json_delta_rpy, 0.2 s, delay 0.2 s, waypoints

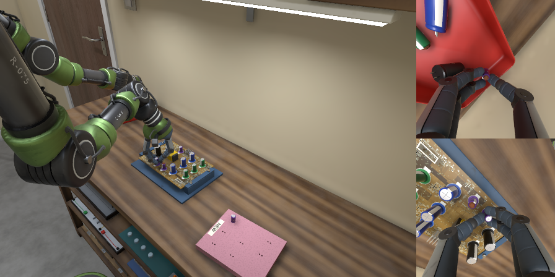R 467 -12 839, -7 5 -100, -77 64 9, 0, tips 0 -9 144, 12 7 146, -12 8 146. L 720 398 815, 45 7 -89, 75 51 42, 3, tips 0 12 145, 12 -11 146, -12 -6 145. Base. Camera 38 -633 1415, 61 56 -56, 68 -73 1

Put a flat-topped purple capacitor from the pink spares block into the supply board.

{"right": {"position": {"x": -0.9, "y": -0.9, "z": -5.6}, "rotation": {"roll": -0.3, "pitch": 0.3, "yaw": 0.2}, "thumb": {"thumb_x": 0.0, "thumb_y": 7.8, "thumb_z": -2.9}, "index": {"index_x": 0.0, "index_y": -6.0, "index_z": -3.0}, "middle": {"middle_x": 0.0, "middle_y": -7.0, "middle_z": -2.0}}, "left": {"position": {"x": -3.9, "y": -0.6, "z": -3.0}, "rotation": {"roll": -0.1, "pitch": 0.0, "yaw": 0.1}, "grip": 0.00, "thumb": {"thumb_x": 0.0, "thumb_y": -5.1, "thumb_z": -2.0}, "index": {"index_x": 0.0, "index_y": -0.1, "index_z": -0.4}, "middle": {"middle_x": 0.0, "middle_y": -0.1, "middle_z": 0.0}}, "base": {"forward": -0.6, "left": -0.4, "turn_left": 0.0}}
